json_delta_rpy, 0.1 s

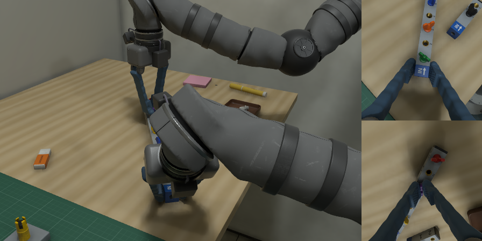R 635 -266 846, 0 0 -100, -79 -62 0, 4. L 624 24 820, 2 -59 -81, -100 -4 0, 24. Camera 686 507 1207, -14 -88 -46, -99 15 1

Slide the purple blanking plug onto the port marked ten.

{"right": {"rotation": {"roll": 0.0, "pitch": 0.0, "yaw": -0.3}, "grip": 0.22}, "left": {"grip": 0.00}}
